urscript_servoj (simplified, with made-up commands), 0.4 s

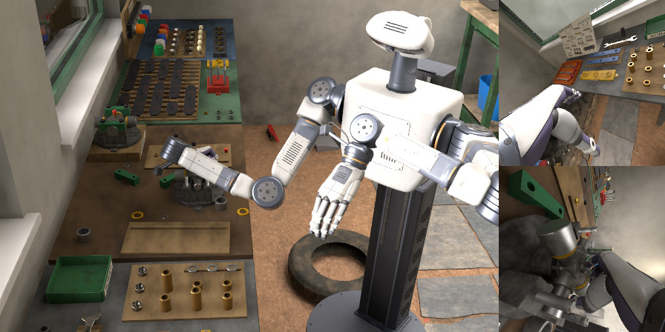R joints 45 -1 65 91 -99 -113 29, 269 -515 74, -45 48 -75, -73 -68 0, 33, tips 15 14 124, 15 81 126, 7 44 67, -10 42 58, -22 40 54. L joints 102 35 -80 123 70 -97 85, 476 73 302, 0 0 -100, -100 0 0, 96, tips 15 12 123, 21 -106 124, 4 -106 125, -13 -107 122, -28 -104 102. Torso joints 682. Base. Camera 1382 618 1085, -64 -56 -52, -66 75 1
right: servoj([0.7893, -0.0161, 1.1399, 1.5897, -1.7345, -1.9684, 0.5127])
right: rq_move(168)
right: set_thumb([0.015, 0.014, 0.124])
right: set_index([0.015, 0.081, 0.126])
right: set_middle([0.007, 0.044, 0.067])
right: set_ring([-0.010, 0.042, 0.058])
right: set_little([-0.022, 0.040, 0.054])
left: servoj([1.7785, 0.6124, -1.4030, 2.1476, 1.2226, -1.6853, 1.4854])
left: rq_move(0)
left: set_thumb([0.015, 0.012, 0.123])
left: set_index([0.021, -0.106, 0.124])
left: set_middle([0.004, -0.106, 0.125])
left: set_ring([-0.013, -0.107, 0.122])
left: set_little([-0.028, -0.104, 0.102])
set_torso([0.682])
set_base([0.000, 0.000, 0.0000])

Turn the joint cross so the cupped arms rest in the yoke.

right: rq_move(172)
right: set_thumb([0.015, 0.015, 0.124])
right: set_index([0.016, 0.078, 0.126])
right: set_middle([0.007, 0.044, 0.073])
right: set_ring([-0.010, 0.041, 0.064])
right: set_little([-0.021, 0.039, 0.059])
set_base([0.000, 0.000, -0.0001])
